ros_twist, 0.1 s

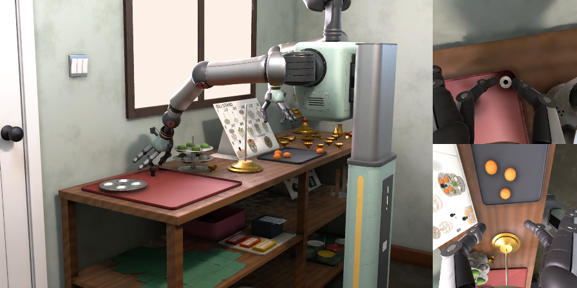R 489 -384 199, -1 0 -100, -100 0 1, 69, tips 0 -44 145, 23 101 131, 0 43 147, -23 101 131. L 793 115 41, 48 -14 -87, -26 -97 1, 25, tips 0 21 145, 23 -103 129, 0 -21 146, -23 -101 130. Base. Camera -721 1886 532, 55 -82 -17, -83 -56 0

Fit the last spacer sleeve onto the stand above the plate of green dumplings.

right_twist: {linear: {x: 0.000, y: 0.000, z: 0.000}, angular: {x: 0.00, y: 0.00, z: 0.00}}
right_gripper: {position: 0.069}
right_thumb: {thumb_x: 0.000, thumb_y: 0.000, thumb_z: 0.000}
right_index: {index_x: 0.000, index_y: 0.000, index_z: 0.000}
right_middle: {middle_x: 0.000, middle_y: 0.000, middle_z: 0.000}
right_ring: {ring_x: 0.000, ring_y: 0.000, ring_z: 0.000}
left_twist: {linear: {x: -0.001, y: 0.000, z: -0.021}, angular: {x: 0.00, y: 0.00, z: 0.00}}
left_gripper: {position: 0.016}
left_thumb: {thumb_x: 0.000, thumb_y: -0.012, thumb_z: 0.000}
left_index: {index_x: 0.000, index_y: 0.000, index_z: 0.000}
left_middle: {middle_x: 0.000, middle_y: 0.010, middle_z: 0.000}
left_ring: {ring_x: 0.000, ring_y: 0.000, ring_z: 0.000}
cmd_vel: {linear: {x: 0.000, y: 0.000}, angular: {z: 0.00}}
